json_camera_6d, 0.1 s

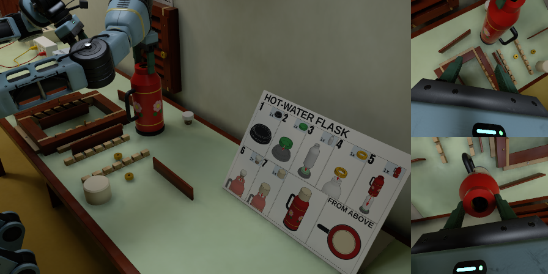R -198 -229 1274, 0 84 55, -67 -41 62, 63. L -384 -276 1300, 51 72 47, 1 54 -84, 70. Base. Camera 740, 0 -84 -54
{"right": {"position": [-0.198, -0.229, 1.274], "rotation": [-0.742, 0.365, -0.562, -0.670, -0.407, 0.621], "gripper": 0.063}, "left": {"position": [-0.384, -0.276, 1.300], "rotation": [0.858, -0.433, -0.275, 0.005, 0.544, -0.839], "gripper": 0.070}, "base": [0.000, 0.000, 0.000]}

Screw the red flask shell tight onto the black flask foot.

{"right": {"position": [-0.198, -0.225, 1.276], "rotation": [-0.966, 0.139, -0.220, -0.260, -0.523, 0.812], "gripper": 0.048}, "left": {"position": [-0.384, -0.277, 1.301], "rotation": [0.858, -0.433, -0.275, 0.005, 0.543, -0.839], "gripper": 0.070}, "base": [0.000, 0.000, 0.000]}
